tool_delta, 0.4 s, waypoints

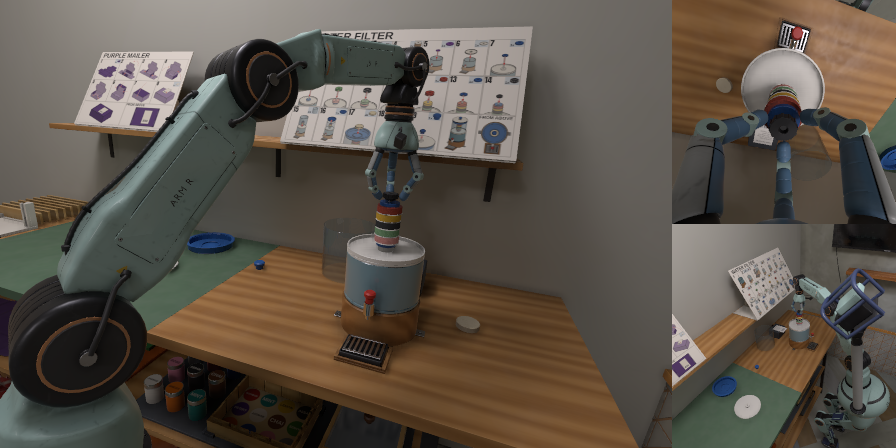R 128 155 767, -1 100 -1, -82 -1 58, 43, tips 0 -29 146, 26 14 147, -26 14 147. Base. Camera 484, 2 29 96, 100 -5 0

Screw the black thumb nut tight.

R500500500501500394499t500500500i500500499m500500500 B500500500
